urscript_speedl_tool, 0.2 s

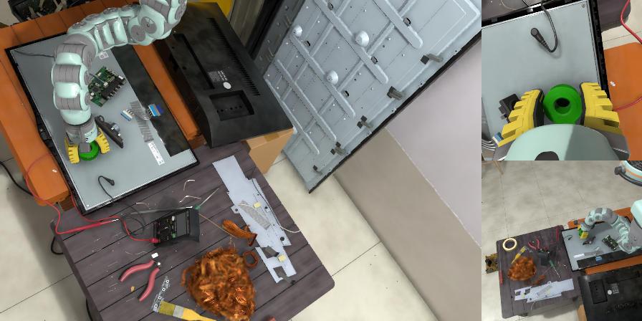R -183 1079 498, 14 95 -27, -88 0 -47, 50. Camera 1120, 18 89 42, 98 -20 0

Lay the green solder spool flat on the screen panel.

speedl(in_tool([-0.010, -0.001, 0.031, 0.00, 0.00, 0.00]), a=5)
rq_move(133)
